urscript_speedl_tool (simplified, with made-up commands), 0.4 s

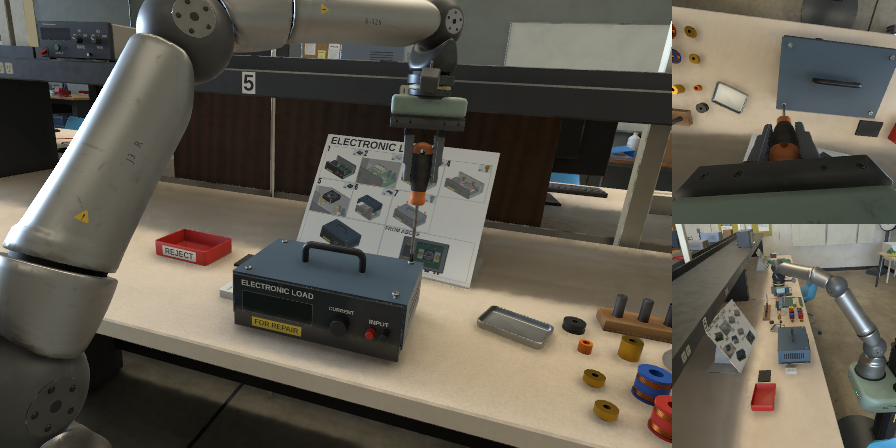R 144 131 704, 0 100 0, -99 0 13, 32. Base. Camera 388, 2 30 95, 100 -6 0

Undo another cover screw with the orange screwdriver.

speedl(in_tool([0.001, -0.007, 0.004, 0.00, 0.00, -2.09]), a=5)
rq_move(205)
set_base([0.000, 0.000, 0.000])
